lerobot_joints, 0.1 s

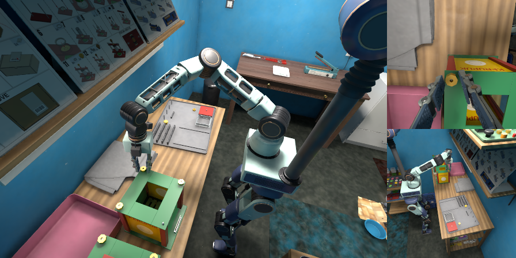R joints 15 60 74 90 -59 75 -37, 504 263 238, -1 2 -100, -97 -25 0, 33. Torso joints 424. Base. Camera 210 686 928, 16 -71 -68, -96 -28 7
{"j1.pos": 14.6, "j2.pos": 60.4, "j3.pos": 73.6, "j4.pos": 90.3, "j5.pos": -58.7, "j6.pos": 74.6, "j7.pos": -37.3, "grip.pos": 24, "t1.pos": 423.9, "forward.pos": 0.0, "left.pos": 0.0, "turn_left.pos": 0.0}

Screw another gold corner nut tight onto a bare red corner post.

{"j1.pos": 15.3, "j2.pos": 63.7, "j3.pos": 77.4, "j4.pos": 90.0, "j5.pos": -62.5, "j6.pos": 78.0, "j7.pos": -64.6, "grip.pos": 24, "t1.pos": 423.6, "forward.pos": 0.0, "left.pos": -0.1, "turn_left.pos": 0.0}
